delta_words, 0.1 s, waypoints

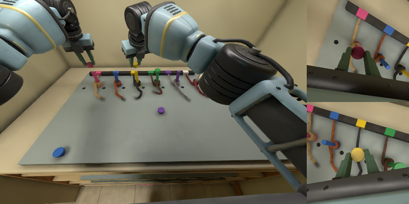R -91 241 490, -23 89 39, 85 -1 52, 30. L -325 240 497, -6 98 19, 96 1 27, 30. Base. Head -3 47. Camera 1198, 0 73 68, 100 0 0

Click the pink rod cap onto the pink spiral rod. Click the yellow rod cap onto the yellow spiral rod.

R right 2 down 14 near 7 cw 1 close 30 L right 5 down 11 near 11 cw 1 close 30 B500500500 E500499
